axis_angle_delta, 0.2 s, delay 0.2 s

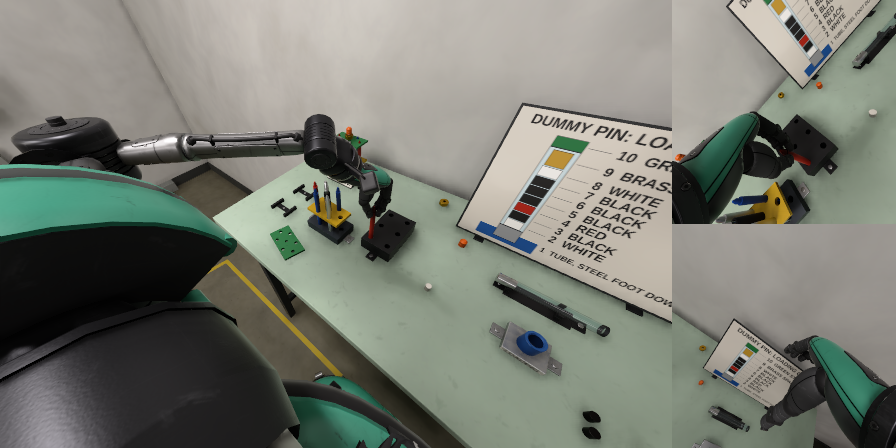R 564 -88 1314, 0 0 -100, 100 0 0, 96, tips 15 -12 123, 21 106 124, 4 106 125, -13 107 122, -28 104 102. L 430 232 978, 0 -1 -100, -94 33 0, 2, tips 15 -39 124, 24 -56 125, 6 -57 125, -10 -41 59, -21 -40 54. Base. Head 39 43. Camera 101 52 1338, 51 45 -73, 62 -78 -5

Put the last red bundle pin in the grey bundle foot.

right position: 0.0 0.0 0.0
left position: 0.0 0.0 4.5; gripper: 0.0; thumb: 0.2 -1.4 -0.5; index: -0.1 0.6 -0.3; middle: 0.0 0.7 -0.3; ring: -0.1 -0.2 -0.3; little: 0.0 -0.2 -0.3
base: 0.0 0.0 0.0
